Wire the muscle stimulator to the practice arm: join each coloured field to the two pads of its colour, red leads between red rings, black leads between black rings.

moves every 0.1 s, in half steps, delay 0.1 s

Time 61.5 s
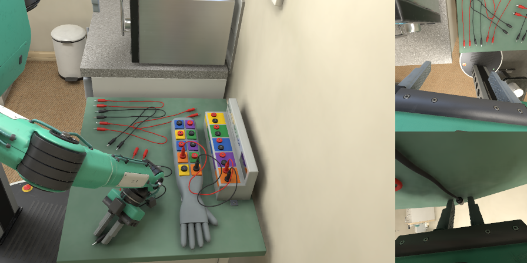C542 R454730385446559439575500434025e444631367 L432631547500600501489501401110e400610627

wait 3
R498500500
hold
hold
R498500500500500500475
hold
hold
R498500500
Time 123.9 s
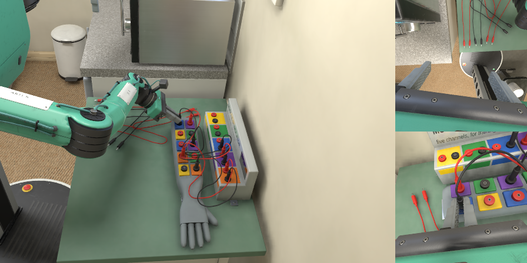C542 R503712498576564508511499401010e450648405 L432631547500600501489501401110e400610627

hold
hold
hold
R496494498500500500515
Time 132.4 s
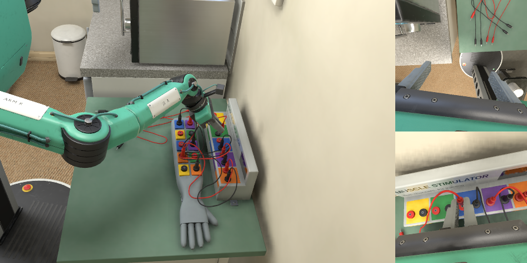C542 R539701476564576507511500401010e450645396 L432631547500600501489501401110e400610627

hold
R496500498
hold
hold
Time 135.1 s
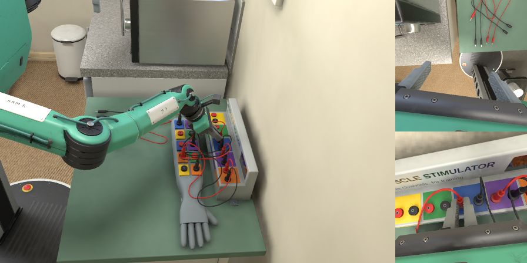C542 R538710476565576506511498401010e450648398 L432632547500600501489501401110e401610627

hold
R498496498500500500515
hold
hold
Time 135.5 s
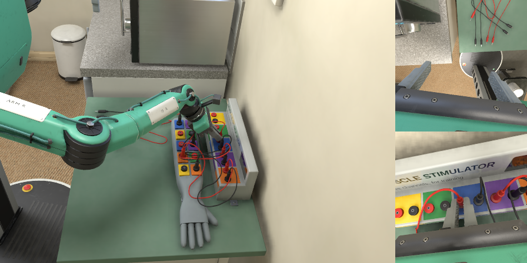C542 R538710476565576506511498401010e450648398 L432631547500600501489501401110e401610627

hold
R494494498
R484474497500502502500
R472450497500504506500
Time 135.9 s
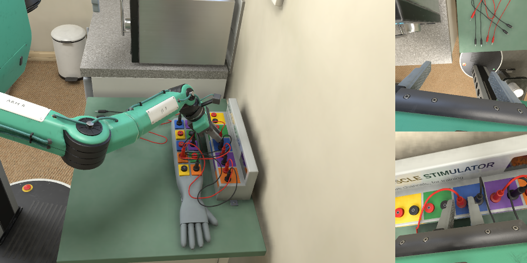C542 R538709476565576506511498401025e450648398 L432632547500600501489501401110e401610627

R458434502499510516500
R446432508499516526500e511456514
R439440523499518532500
R435450531499518534500
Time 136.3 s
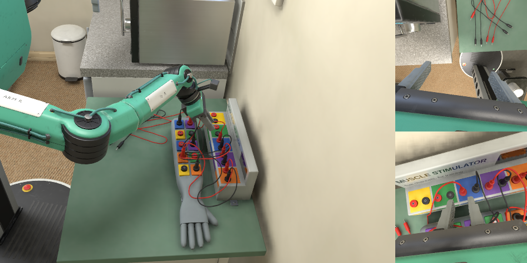C542 R529696477554584501503499400025e451642397 L432631547500600501489501401110e400610627

R430464541501518536500
R430476547503520536500
R430488553503520534500
R430494557503518534500e501500566
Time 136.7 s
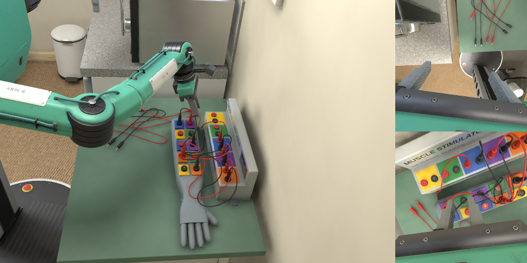C542 R515690487532595496489499401025e452637405 L432632547500600501489501401110e400610627

R432498557505518534500e499504564
R434498557507520534500e494510558
R432500557509520534500e492516554
R432500557509518532500
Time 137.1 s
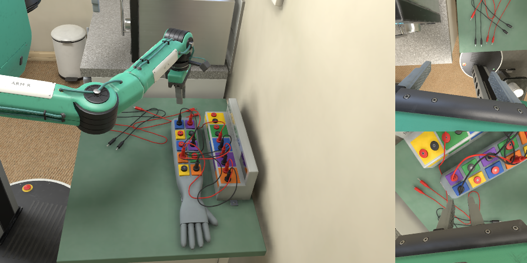C542 R502690499507600497476499403025e452638417 L432631547500600501489501401110e401610627

R434502557511518532500
R434508557511518532500
R436514557513518531500
R436522555515518531500
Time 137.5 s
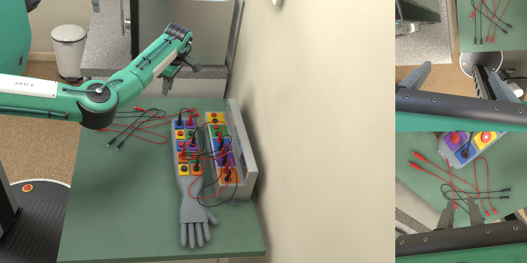C542 R488691511484599505463499407025e450643427 L432631547500600501489501401110e401610627

R440532551515520529500
R442544548515520529500
R450554542517518529500e479554517
R456562538519518529500e476556511
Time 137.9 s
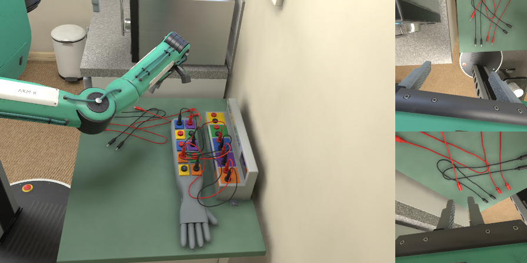C542 R476699522465592519451500413025e446653432 L432631547500600501489501401110e401610627

R463570530519518529500
R471574523519518527500
R481568513517516521500
R488552506515512515500
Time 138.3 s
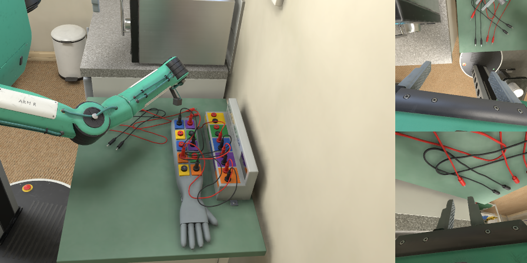C542 R469714529451579536440499420025e441666434 L432631547500600501489501401110e401610627

R494528502508508508500
hold
R498498498502500500500
hold
